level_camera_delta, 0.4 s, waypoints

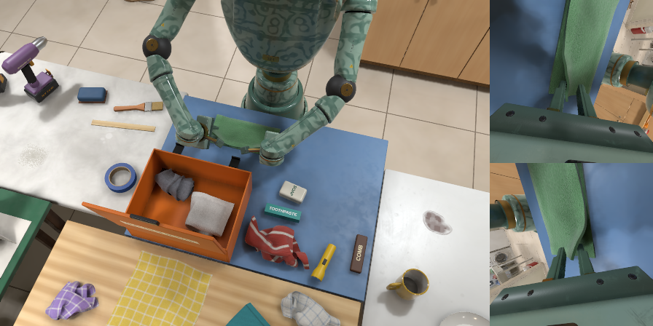R -138 1331 851, 32 80 51, -21 58 -79, 22. L 56 1329 792, -3 80 60, 21 -58 79, 22. Base. Camera 1368, -2 88 48, 100 2 0

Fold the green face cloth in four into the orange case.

R496475489484500504503 L497476489484500504503 B500500500
